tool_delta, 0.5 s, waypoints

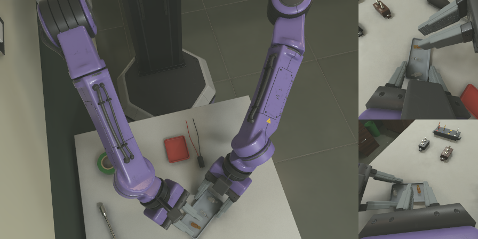R 12 791 57, 58 72 -39, -55 0 -83, 28. L 61 825 110, -42 77 -48, -76 0 65, 60. Camera 845, -2 92 38, 100 2 0

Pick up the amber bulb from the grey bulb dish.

R499499505502501499497 L500500500500500500498
